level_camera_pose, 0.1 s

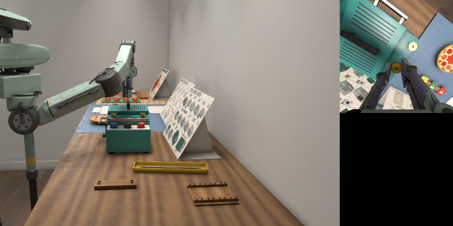R -215 248 1701, -1 100 0, -65 0 76, 24. Base. Camera 473, 0 20 98, 100 -2 0
R446562675499600500435500576024 B500500500

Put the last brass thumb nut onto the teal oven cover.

R458565680500600500418500557019
